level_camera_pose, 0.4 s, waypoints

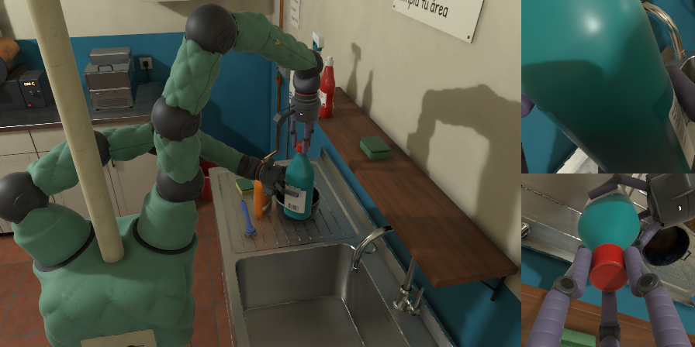R 124 577 1025, 0 100 0, -93 0 36, 34. L 144 733 1029, 85 0 -53, -53 -1 -85, 96. Camera 1970, 0 55 83, 100 0 0
R531644506500600500407500536034 L536683507585500447447499415096

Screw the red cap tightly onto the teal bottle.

R531645506500600500476500597020 L536683507585500447447500415066
